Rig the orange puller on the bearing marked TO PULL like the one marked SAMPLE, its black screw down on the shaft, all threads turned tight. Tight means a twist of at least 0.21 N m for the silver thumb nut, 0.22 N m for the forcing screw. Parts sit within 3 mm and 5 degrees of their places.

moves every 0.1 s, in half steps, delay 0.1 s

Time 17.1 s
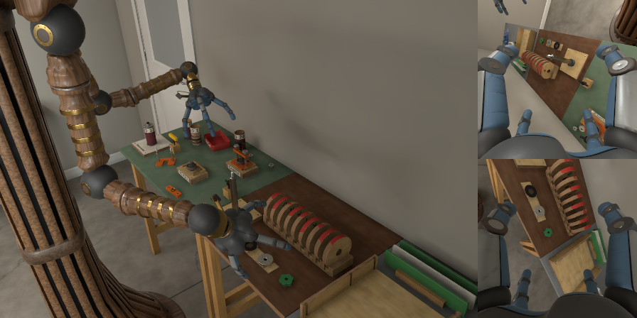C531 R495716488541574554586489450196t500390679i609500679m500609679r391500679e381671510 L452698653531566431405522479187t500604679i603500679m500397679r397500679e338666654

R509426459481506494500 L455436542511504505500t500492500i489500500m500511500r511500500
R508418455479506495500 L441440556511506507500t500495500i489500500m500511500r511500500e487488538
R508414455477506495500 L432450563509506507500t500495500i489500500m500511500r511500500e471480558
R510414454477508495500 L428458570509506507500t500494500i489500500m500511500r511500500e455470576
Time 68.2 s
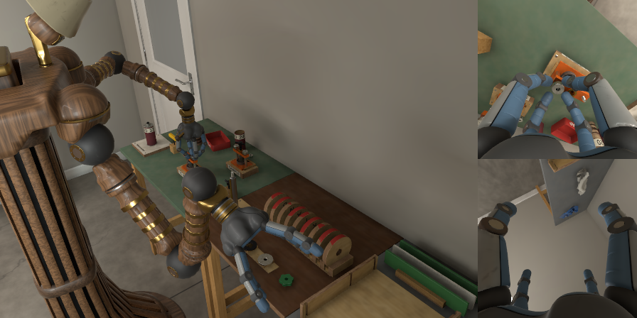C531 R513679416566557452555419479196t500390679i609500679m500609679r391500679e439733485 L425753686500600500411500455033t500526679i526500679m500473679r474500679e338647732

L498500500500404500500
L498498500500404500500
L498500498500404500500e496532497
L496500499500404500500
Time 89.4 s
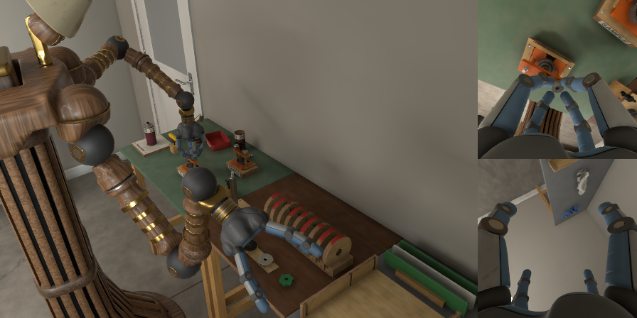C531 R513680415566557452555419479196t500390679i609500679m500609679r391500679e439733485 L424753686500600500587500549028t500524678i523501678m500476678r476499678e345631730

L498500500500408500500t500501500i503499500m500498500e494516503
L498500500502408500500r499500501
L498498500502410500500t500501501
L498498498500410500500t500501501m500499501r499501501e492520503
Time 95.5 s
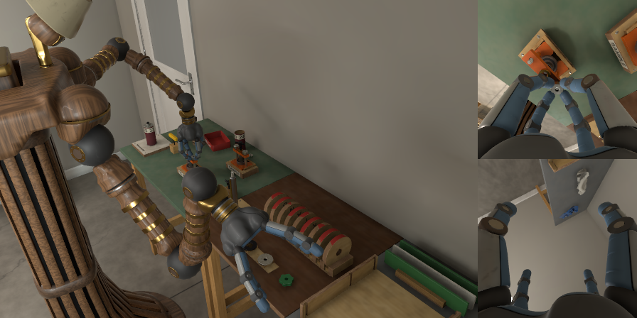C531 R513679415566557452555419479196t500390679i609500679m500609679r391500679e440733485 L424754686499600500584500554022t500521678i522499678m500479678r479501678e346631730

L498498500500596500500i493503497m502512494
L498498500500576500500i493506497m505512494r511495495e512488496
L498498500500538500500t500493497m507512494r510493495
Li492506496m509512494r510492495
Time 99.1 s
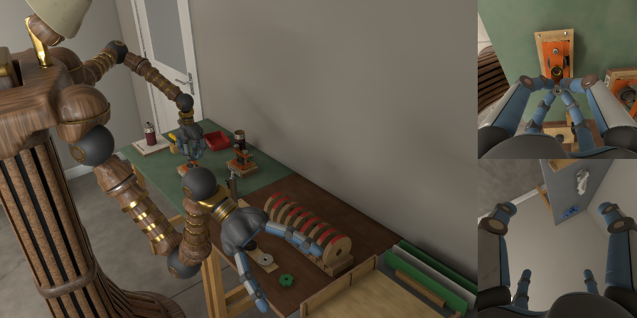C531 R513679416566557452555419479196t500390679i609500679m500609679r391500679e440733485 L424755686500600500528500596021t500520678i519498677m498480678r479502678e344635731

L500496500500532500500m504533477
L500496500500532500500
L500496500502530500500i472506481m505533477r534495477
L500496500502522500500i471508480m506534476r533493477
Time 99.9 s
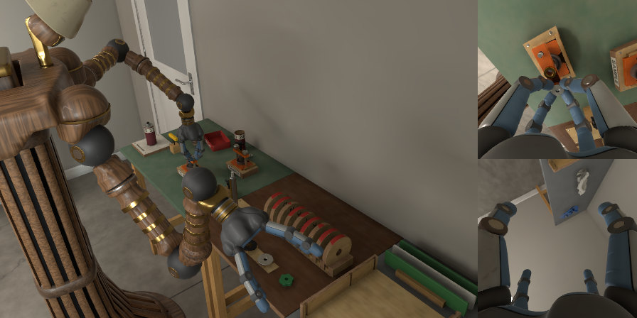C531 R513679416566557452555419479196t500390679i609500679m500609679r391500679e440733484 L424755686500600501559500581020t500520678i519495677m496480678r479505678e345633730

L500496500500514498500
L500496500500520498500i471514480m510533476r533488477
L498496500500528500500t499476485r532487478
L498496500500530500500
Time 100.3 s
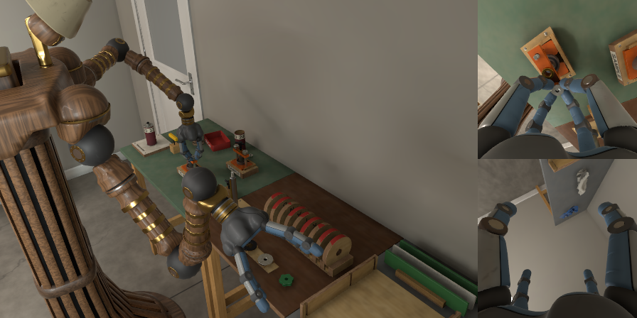C531 R513679416566557452555419479196t500390679i609500679m500609679r391500679e439733485 L424755686500600500568500573020t500520678i519497677m496480678r480504677e345632730

L500496500500530500500t499476485i471513480m512534477r532487478e512490496
L500496500500520500500
Lt499476485i471514480m514534476r532486477
Lt499476485
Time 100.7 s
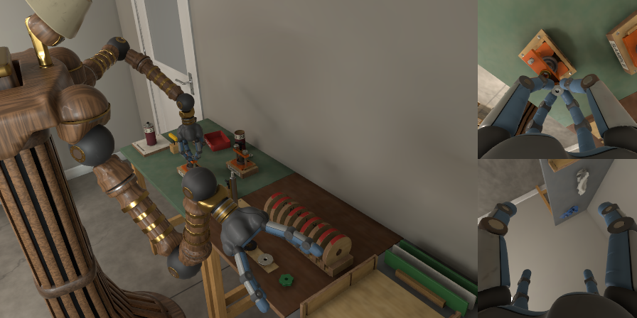C531 R513679416566557452555419479196t500390679i609500679m500609679r391500679e440733485 L424755686500600500579500562020t500520678i519497677m495480678r480504677e347631730

Lt499476485i471515480r532485478
Lt499482489i476507485m507528482r526493483
Lt500494497i492504496m504510496r509496496
L498492498502498500500t500501500i501500500m500499500r500501500
L498488498502464500500t500501500r499500500
L500484500500434498500t500502499i501501499m501499499r498500499
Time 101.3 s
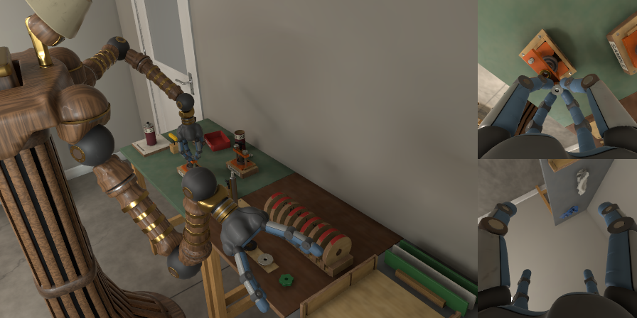C531 R513679416566557452555419479196t500390679i609500679m500609679r391500679e440733485 L424754686500600501575500566024t500521678i522497678m495478679r478503678e347630730

L498482500500452498500t500502499i501500499m500499499r498500499e494498501
L496480501500484500500t500506500i505501500m501494500r494499500
L504466503500496500500t500511501i512502501m503488501r488498501
L515450510500494500500t500513501i514502501m504487500r487498501
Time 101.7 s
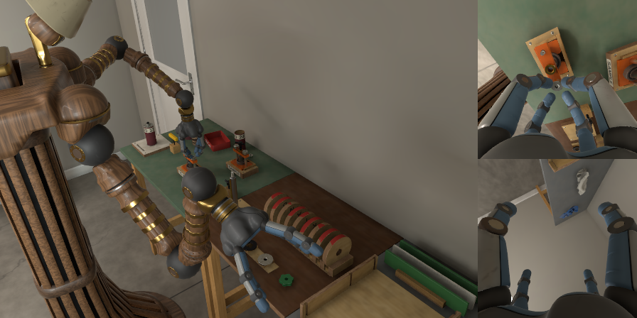C531 R513679416566557452555419479196t500390679i609500679m500609679r391500679e439733485 L425749686501600501553499585036t500528678i527498677m496472678r472502678e344628730

L540446525500488502500m503490500r490498501
L566454542500484500500i506501501e533484492
L581466550500484500500m501498501e545494490
L586476553500484500500e553508489
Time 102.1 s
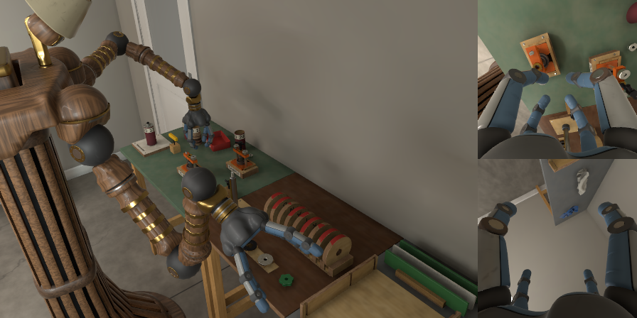C531 R513679415566557452555419479196t500390679i609500679m500609679r391500679e439733485 L436739693500600501545499589054t500537678i537500678m499463678r463501679e347624729

L588482553500482500500e555518489
L586486555500482500500e559520486
L586492555502482498500e566518481
L586496553502482498500e566526479
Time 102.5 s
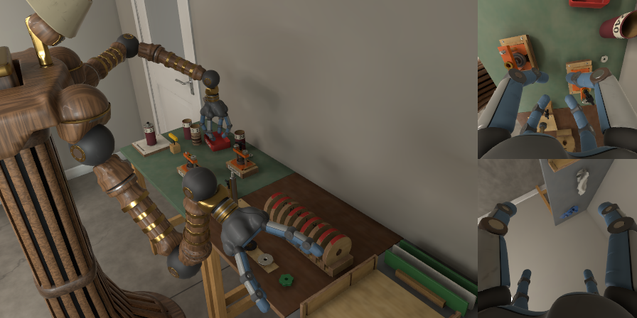C531 R513679416566557452555419479196t500390679i609500679m500609679r391500679e439733485 L456736705499600500532501595055t500537678i537500679m500463679r463501679e359627726

L586500553502482498500e573530474
L588502555502482498500e573534470
L588508555502482498500e582538463
L584516556504484498500e587542456
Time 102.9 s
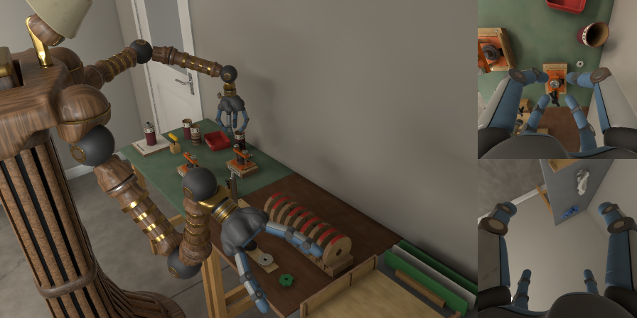C531 R513679416566557452555419479196t500390679i609500679m500609679r391500679e440733485 L476736717499600499518501598055t500537678i537500679m500463679r462501679e374633721

L577532549504484498500e585552453
L566544542504484498500
L538552525504490498500
L509554509504496498500
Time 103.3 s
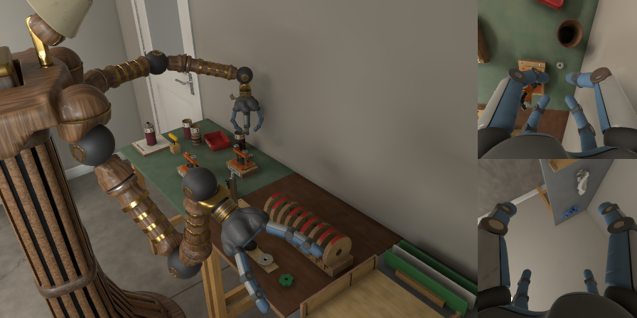C531 R513680415566557452555419479196t500390679i609500679m500609679r391500679e439733485 L493744727499600499506501600055t500537678i537500679m500463679r462501679e392644710

L497554504
L494554501
L496554501e518532482
L498552500
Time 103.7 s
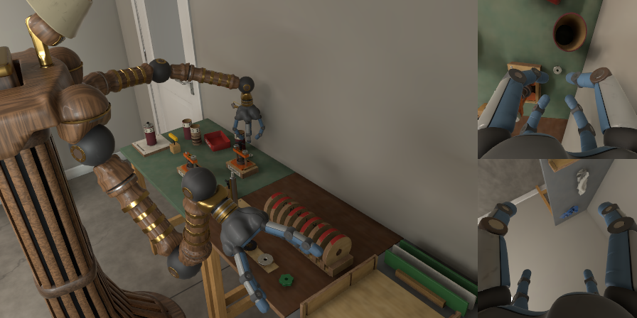C531 R513679415566557452555419479196t500390679i609500679m500609679r391500679e439733485 L493757727500600500506500600055t500537678i537500679m500463679r462501679e395653707

L498550500
L496552499
L496546501
L496540501
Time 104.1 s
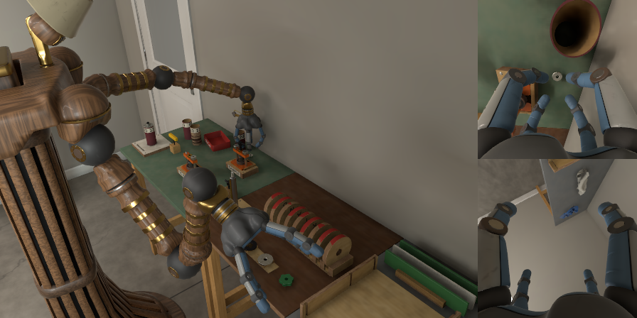C531 R513680415566557452555419479196t500390679i609500679m500609679r391500679e439733485 L493770727500600500506500600055t500537678i537500679m500463679r462501679e398662703

L496528501
L496516499
L498504500
hold
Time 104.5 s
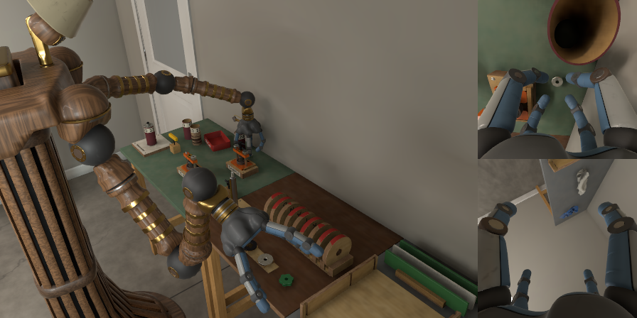C531 R513680415566557452555419479196t500390679i609500679m500609679r391500679e439733485 L493774728500600501506499600055t500537678i537500679m500463679r462501679e398665702

hold
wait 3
L494498501
hold
hold
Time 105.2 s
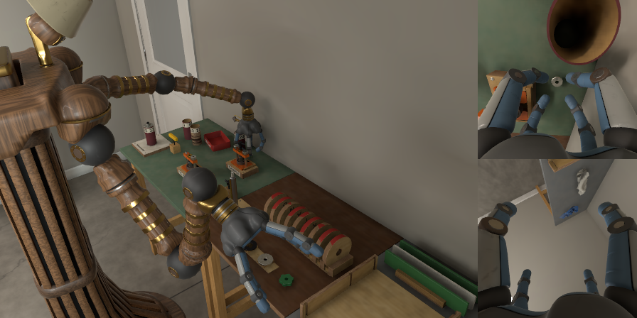C531 R513680415566557452555419479196t500390679i609500679m500609679r391500679e439733485 L493774728500600501506499600055t500537678i537500679m500463679r462501679e398665702

hold
L496510499t500496500i496500500m500505500r504499500
L496524499498500500500
L496530499t500496500i495500500m500506500r504500500
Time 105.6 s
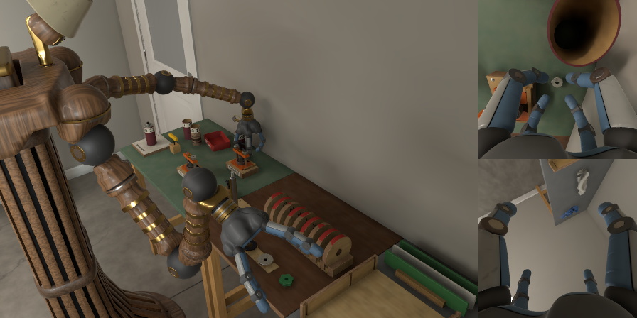C531 R513680415566557452555419479196t500390679i609500679m500609679r391500679e439733485 L493776728500600500506500600051t500535678i536500679m500465679r464500679e399667701

L496526501t500496500i495500500m500506500r505500500
L496518501t500496500i495500500m500506499
L496512501t500496500i495500500m500506499r505500500
L496504501t500496500i495500500m500505500r505500500
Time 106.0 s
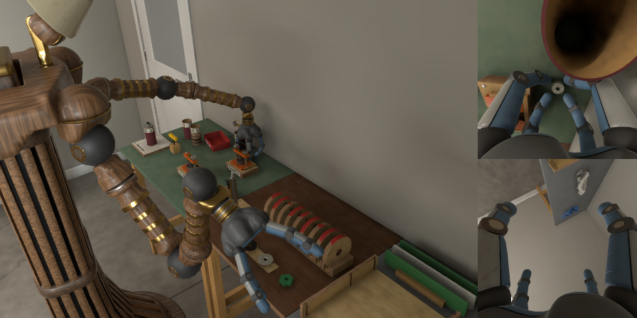C531 R513680415566557452555419479196t500390679i609500679m500609679r391500679e439733485 L493781728500600500506500600040t500531678i531500679m500471679r469500679e400671698

Lt500496500i495500500m500504500r505500500
Lt500496500i495500500m500504500r505500500
Lt500496500i495500500m500505500r505500500
Lt500496500i495500500m500505500r505500500
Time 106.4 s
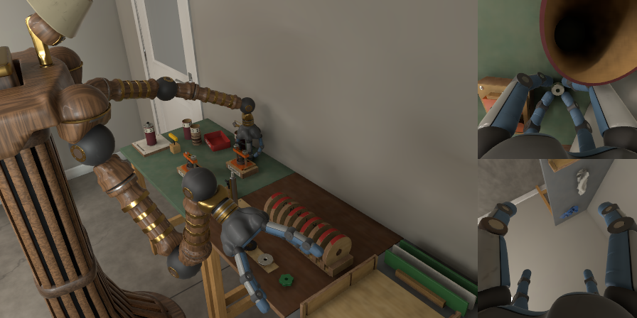C531 R513680415566557452555419479196t500390679i609500679m500609679r391500679e439733485 L493782728500600500506500600030t500526678i525500679m500476679r474500679e400671698

Lt500496500i495500500m500505500r505500500
Lt500499500i498500499m500502499r502500499
Lt500497498i494500497m500506497r506500497
Lt500494496i490500494m500510494r510500494
Lt500492495i488500493m500513493r512500493
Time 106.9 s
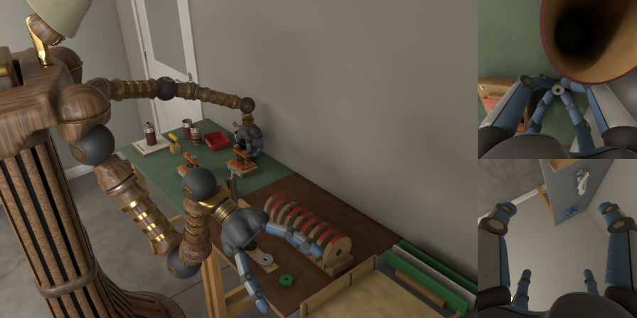C531 R513680415566557452555419479196t500390679i609500679m500609679r391500679e439733485 L493782728500600500506500600024t500523679i521500679m500479679r478500679e400671698

Lt500493496m500512494r512500494
L496490501
L496482501i489500495e508488497
L496468501
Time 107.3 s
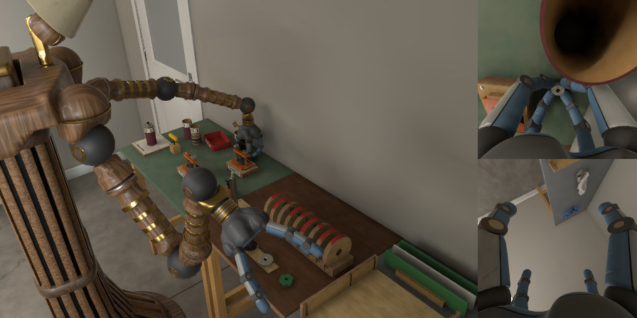C531 R513680415566557452555419479196t500390679i609500679m500609679r391500679e439733485 L493782728500600500506500600023t500523678i520500678m500480679r478500678e400671698

L498456500
L498446498
L496438499500496500500
L492434499500482500500
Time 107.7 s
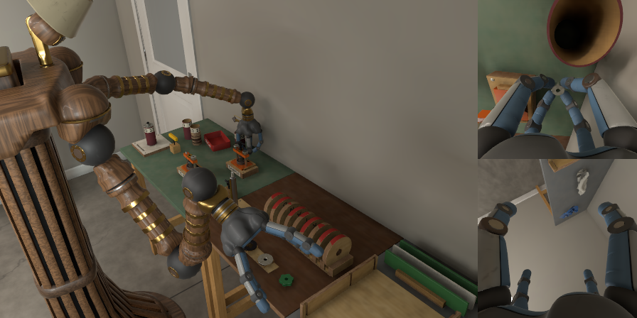C531 R513680415566557452555419479196t500390679i609500679m500609679r391500679e439733485 L493773728500600500506500600023t500523678i521500679m500480679r478500678e398664702

L486434498498464500500e490458519
L475442493498444500500e481450523
L462452489498432500500
L456458486498426500500
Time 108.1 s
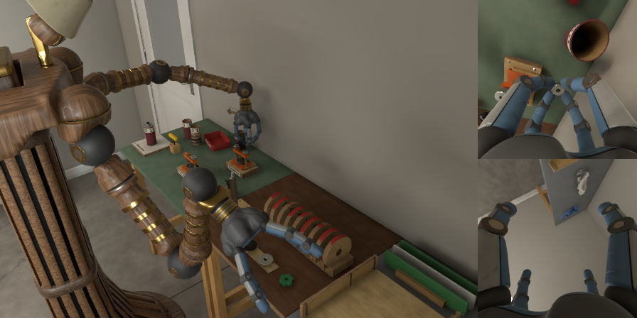C531 R513679415566557452555419479196t500390679i609500679m500609679r391500679e439732485 L489758726500600500472500596023t500523678i521500679m500480679r478500678e390650711

L450468484498424500500e459466529
L445472483498426500500e463464527
Re500500502 L443476481498426502500e463462523
L443478481498424500500e470450516
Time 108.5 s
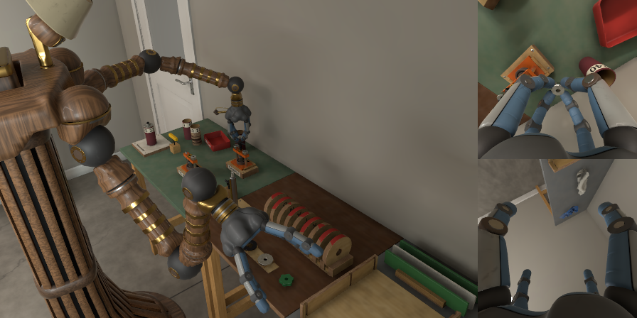C531 R513680416566557452555419479196t500390679i609500679m500609679r391500679e440733484 L480752723500600500429500570023t500523678i521500679m500480679r478500678e382643717

L441482481498422500500i489501494r511499494e468452514
L439482480498420500500e466460515
L439484480498420500500e465462513
L435490480498420502500e465466511
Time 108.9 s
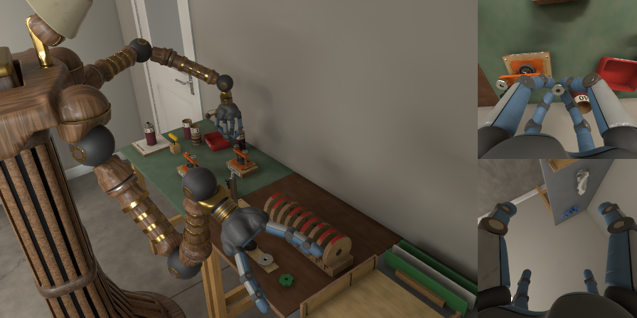C531 R513679415566557452555419479196t500390679i609500679m500609679r391500679e440733484 L467748719501600501402501518023t500523678i520500678m500480679r478500678e372630722

L437488480498418502500e467466508
L439490478498418500500e467464506
L437490478498420500500e470464504
L437492478498420500500e472462502
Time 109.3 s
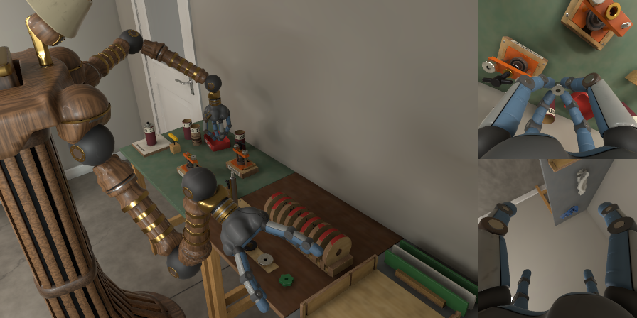C531 R513679416566557452555419479196t500390679i609500679m500609679r391500679e439733485 L454745715500600500410500456023t500523678i520500678m500480679r478500678e364621724

L437492480498418500500e474462499
L435494480498416500500e475462497
L435496478500416502500e477462495
L433496478500416502500e479464495
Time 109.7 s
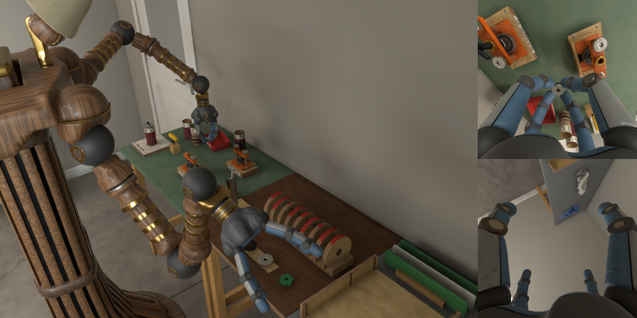C531 R513679416566557452555419479196t500390679i609500679m500609679r391500679e439733484 L438744709500600500461500408023t500523678i520500678m500480679r478500678e355608723

L434498476498416500500e479462493
L435502478498418500500
L437504478500420500500
L441508479500422500500
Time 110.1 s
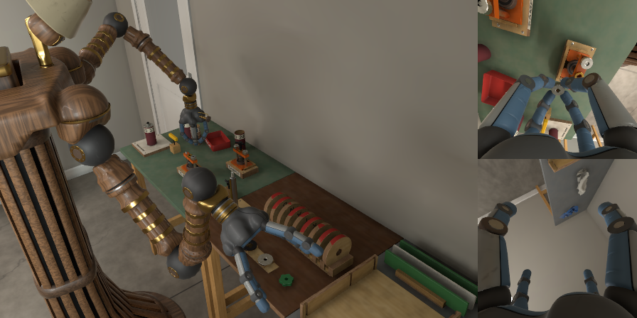C531 R513680415566557452555419479196t500390679i609500679m500609679r391500679e439733484 L423744705500600500524500403023t500523678i520500678m500480679r478500678e350600721

L447516483498428500500e462522517
L460520487498442502500e450554531
L477520493498468502500e463554527
L494514499e488534514
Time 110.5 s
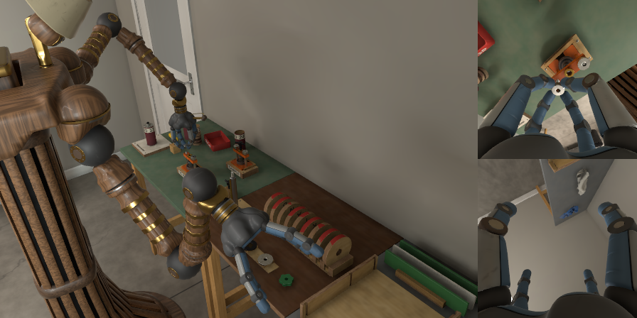C531 R513679415566557452555419479196t500390679i609500679m500609679r391500679e439733484 L414748701500600499567500426023t500523678i520500678m500480679r478500678e341607726

Le499516506
hold
L498498498502500500500
hold
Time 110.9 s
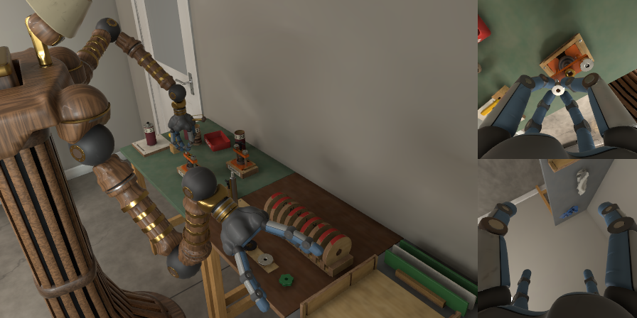C531 R513679416566557452555419479196t500390679i609500679m500609679r391500679e439733485 L414749701499600499568500427023t500523678i520500678m500480679r478500678e341608726

hold
hold
L500498500500500498500
hold
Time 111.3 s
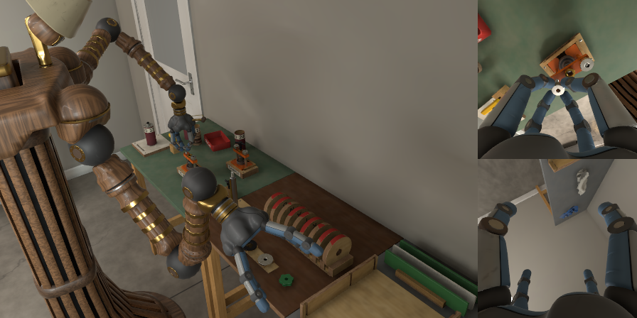C531 R513679416566557452555419479196t500390679i609500679m500609679r391500679e439733485 L413750701500600500568500427023t500523678i520500678m500480679r478500678e341608726

hold
L500500498
L500500500e499514504
L500502502e493522507
L498506502e489528509
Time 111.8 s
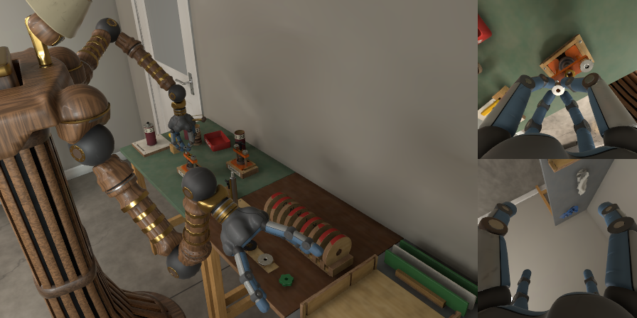C531 R513679416566557452555419479196t500390679i609500679m500609679r391500679e439733485 L414750701500600500568500427023t500523678i520500678m500480679r478500678e340609727

L496508502r511500495e491530509
L498508502e495528507
L498508498e493530507
L498508498e493532507
